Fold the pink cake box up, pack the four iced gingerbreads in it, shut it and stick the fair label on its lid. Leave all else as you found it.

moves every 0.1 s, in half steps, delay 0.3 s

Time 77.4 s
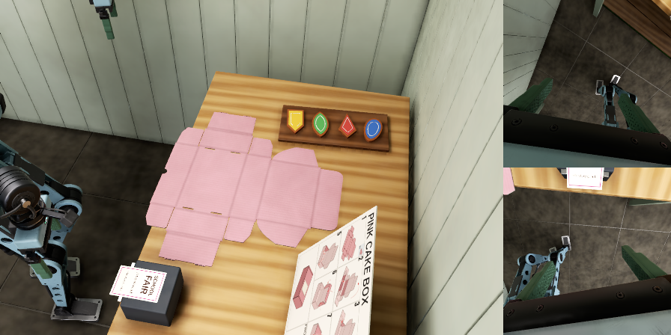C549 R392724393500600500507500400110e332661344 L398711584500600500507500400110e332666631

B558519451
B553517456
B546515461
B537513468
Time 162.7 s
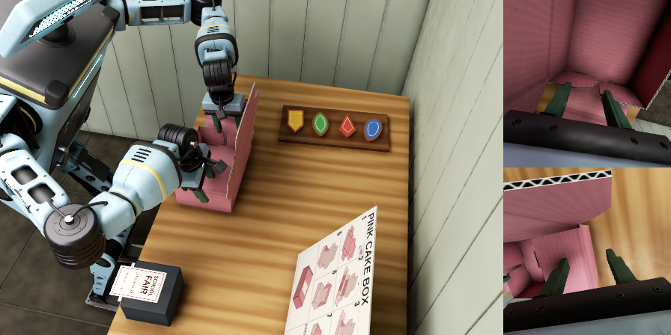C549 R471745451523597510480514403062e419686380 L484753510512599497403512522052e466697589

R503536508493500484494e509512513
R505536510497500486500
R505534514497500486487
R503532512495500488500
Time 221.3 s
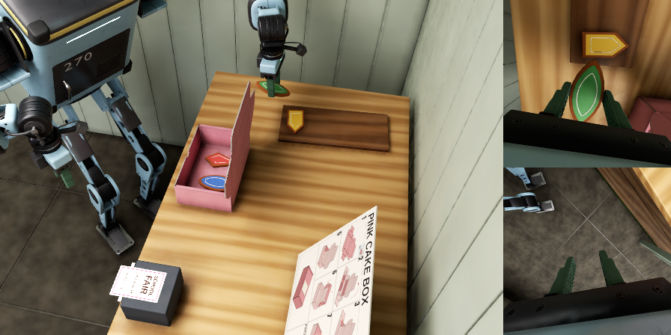C549 R381734451500600500570500429040e305679440 L515743546506600498474500403053e501692624

L409500463501500508500
L432500427500500498500
L457500403497500492500
L474500392497500488500
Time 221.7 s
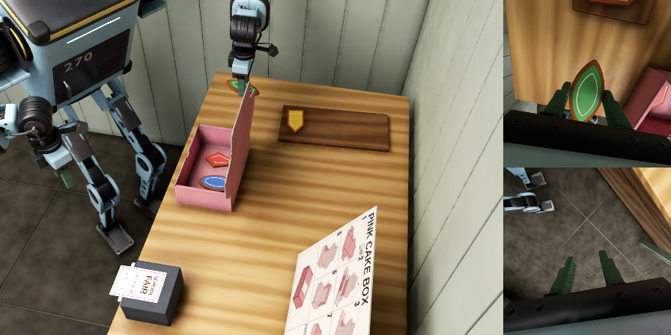C549 R381734451500600500570500429040e305679440 L491743546497600501479500402053e501693624

L482500391495500486500
L482500391495500486500e482496391
L482502393497502486500e474492392
L482500391497502486500e468492394
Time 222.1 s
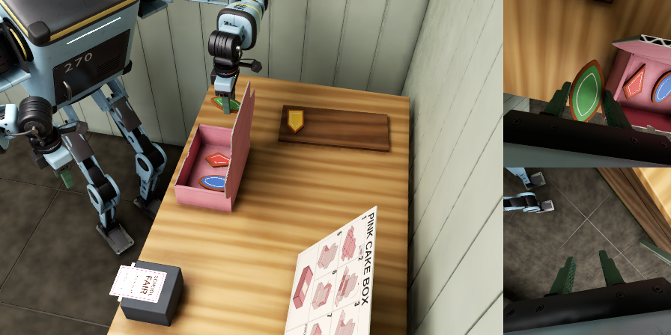C549 R382734451500600500570500429040e305680440 L482742524504600500479501402053e503694602

L482502391495500486500e463494401
L484500391495500486500
L484500399495500486500
L485500411495502488500
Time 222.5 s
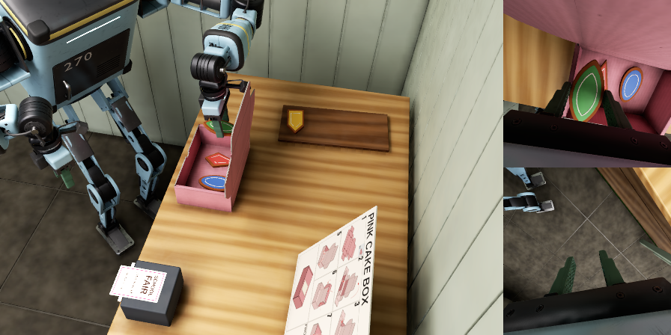C549 R381734451500600500570500429040e305679440 L479743504512599498479501402053e497693578

L489498429497502490500
L492498446497500492500
L498500470
hold
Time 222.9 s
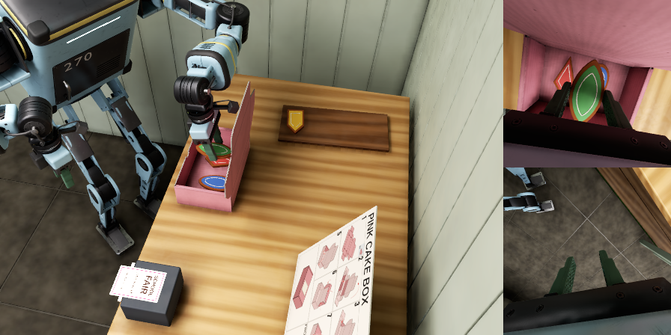C549 R381734451500600500570500429040e305679440 L474743480522597495479500402053e487692559

hold
hold
L498522498
L498548496
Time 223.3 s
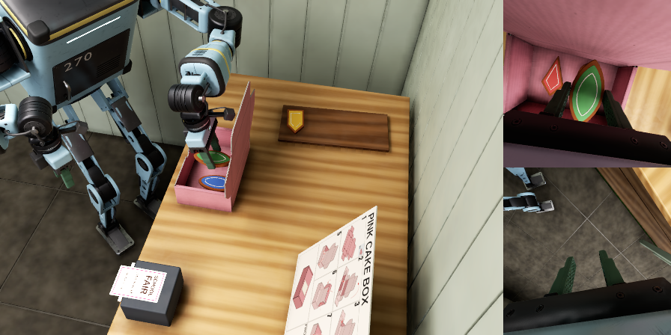C549 R381734451500600500570500429040e305679440 L474742475525597495479500402053e482692552

L500568498e494528496
L502572500500500498500e494530498
L500568502e494532500
L498558500e494530500
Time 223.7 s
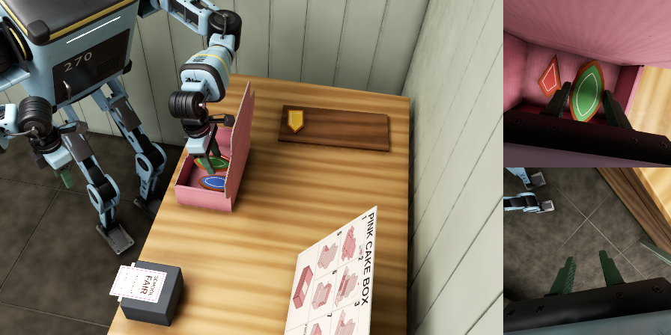C549 R381734451500600500570500429040e305679440 L473749474525597495479500402053e481694552

L500542500e494520500
L500530500500500500511
L500512498
L498506502
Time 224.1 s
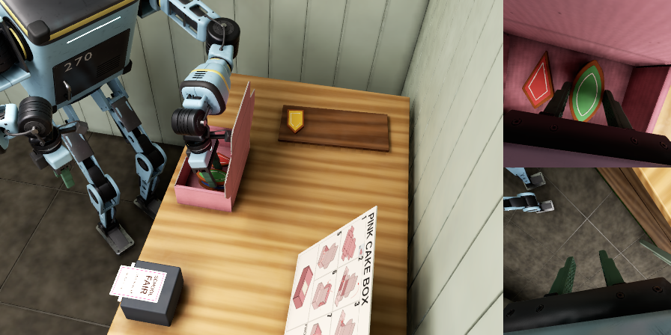C549 R381734451500600500570500429040e305679440 L474763474525597495479500402053e480701552

hold
hold
hold
L500476500
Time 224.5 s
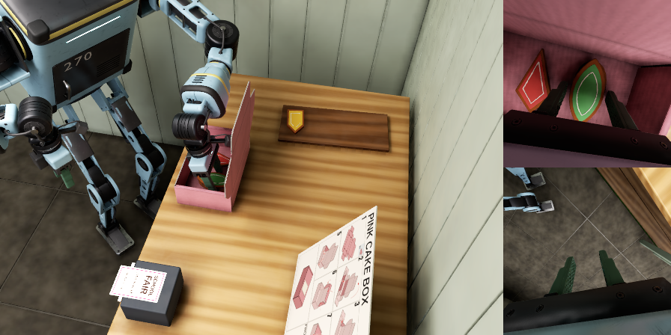C549 R381734451500600500570500429040e305679440 L474766474526597495479500402064e479703552

L500450498
L500426498
L502414506500500502511
L506418532500500504500e532456528
L512436559503500508500
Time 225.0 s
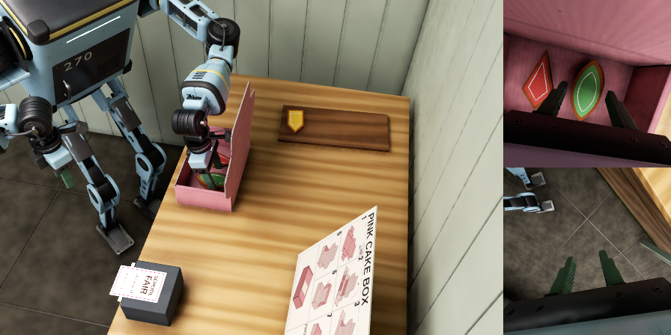C549 R382734451500600500570500429040e305679440 L474762474526597495479500402064e480700552

L514464583503500512500
L517488599503500514500
L518502607505500514500
L518502607505500514500e545502599
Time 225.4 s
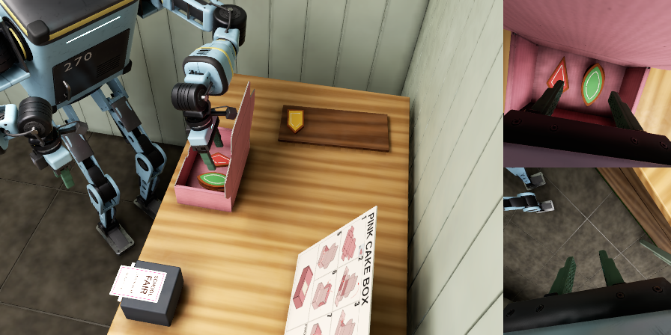C549 R381734451500600500570500429040e305679440 L475744481523597495479500402075e486692558

L518502605503500514500
L518502605503498514500
L516502607505498514500
L518502607505500514500
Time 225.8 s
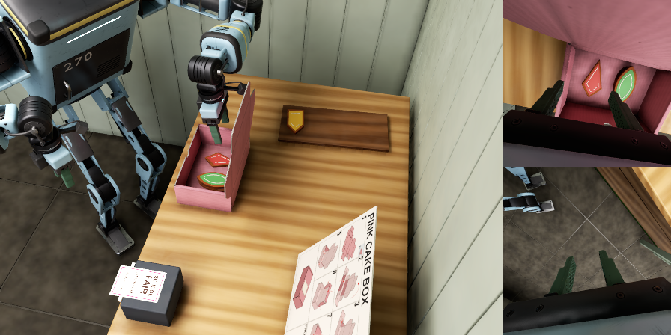C549 R382734451500600500570500429040e305679440 L479742503513599497479500402075e497693578

L518502605505500516500
L520502603505500514500
L537500592503500510500
L557502572e492484583
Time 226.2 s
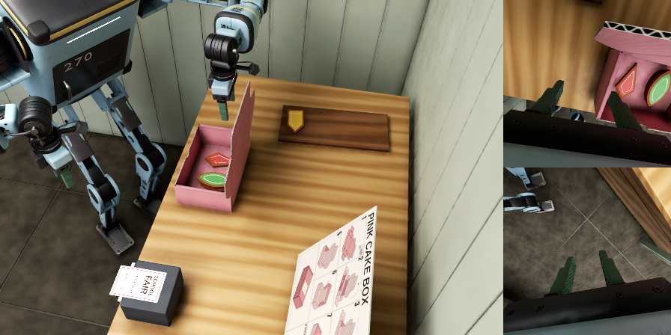C549 R381734451500600500570500429040e305679440 L483742526504600499479500402075e502694601

L583502538500500498500e493486547
L601500509499500490500
L610500492497504486500
L606502490497510486500
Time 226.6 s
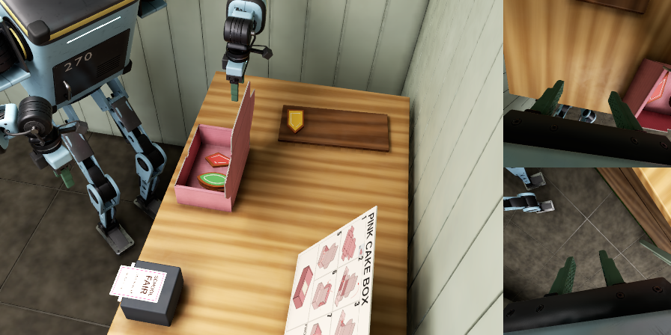C549 R381734451500600500570500429040e305680440 L491743545497600500479500402075e502693623

L584504492495530488500
L560504494493550490500
L542504497491558493500
L532504498491560493500
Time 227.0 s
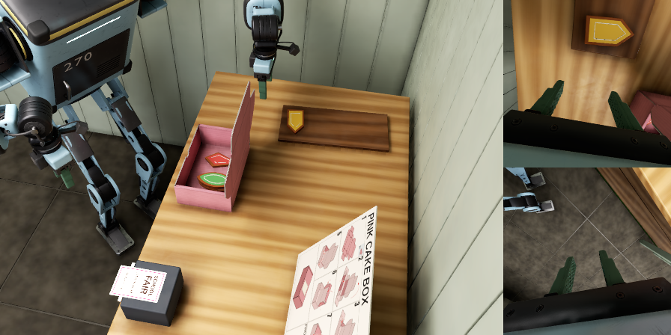C549 R381734451500600500570500429040e305679440 L514742545504600498476499403075e501692624

L526504498493560492500e497496514
L526504498494560494500e497494514
L526504498492560495500
L524504498492560495500
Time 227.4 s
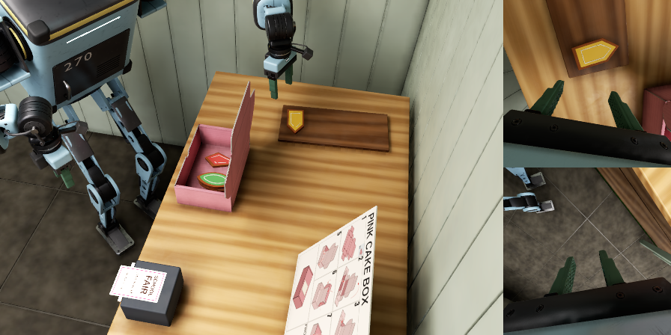C549 R381734451500600500570500429040e305679440 L524743545508599490439497421075e501693626

L524504500494560494500
L524504500494558494500
L520504499494552496500
L518506497496546496500
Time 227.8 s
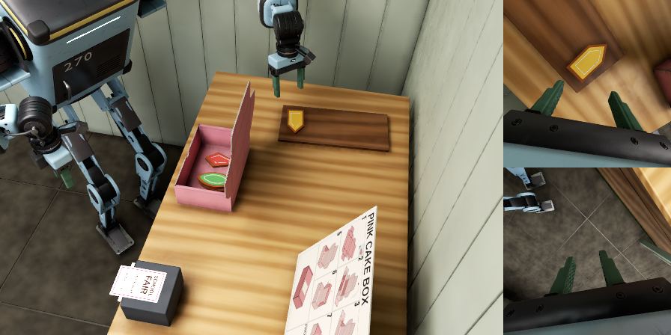C549 R381734451500600500570500429040e305679440 L529744544505598481410496456075e500693628

L514512495496536496500
L510516493496526496500
L504512496498514498500
hold
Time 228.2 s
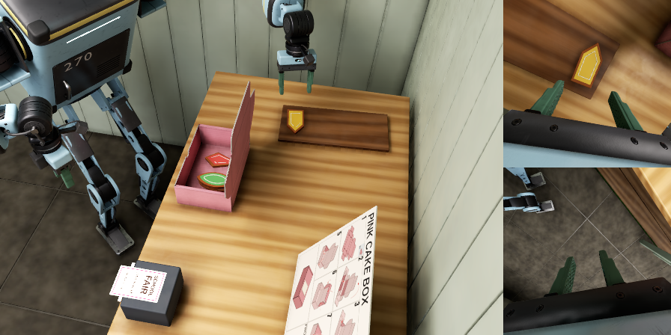C549 R381734451500600500570500429040e305679440 L534745544500597476400498495075e500694628

hold
L501518490500500500495
L502536478
L502552470e504514470
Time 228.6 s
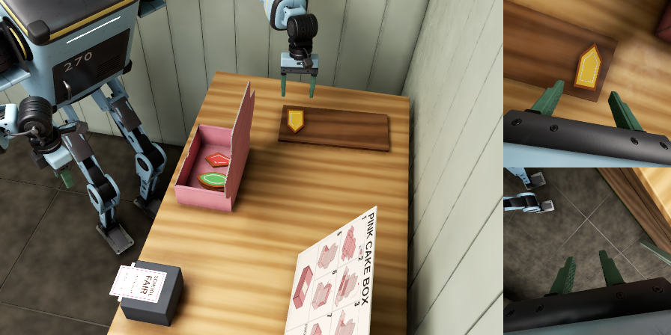C549 R381734451500600500570500429040e305679440 L535748543498597474400500507075e500695627

L502558468
L500554474
L499548480
L499538486
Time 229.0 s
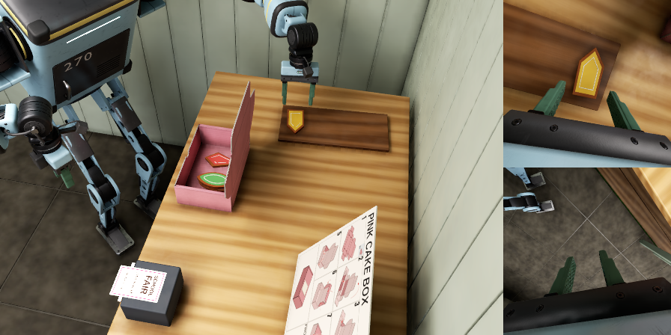C549 R381734451500600500570500429040e305679440 L536755539498597474400500508070e501697622

L499526492
L500514496
hold
hold
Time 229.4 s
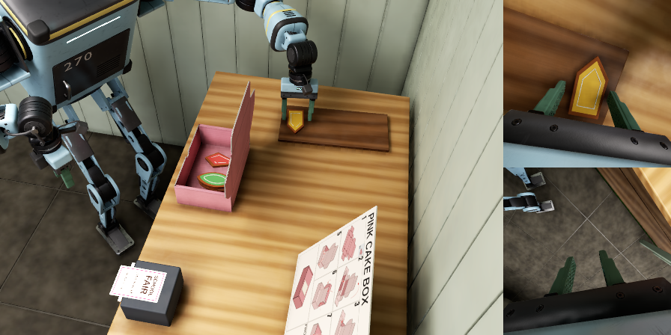C549 R381734451500600500570500429040e305679440 L535764534498597474400500507070e501702617

L500502500500500500495
hold
L500502500500500500495
hold
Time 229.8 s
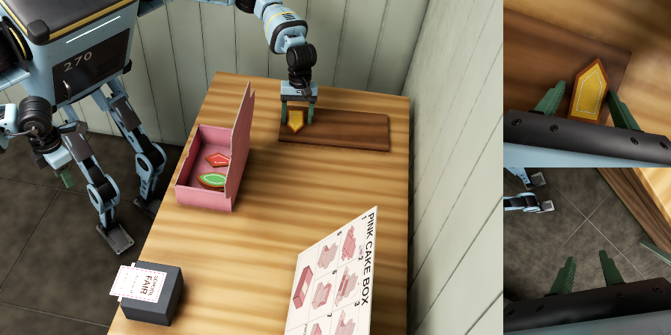C549 R381734451500600500570500429040e305679440 L535766533498597474400500507070e501702616

L500502500500500500495
hold
L500502502500500500495
hold
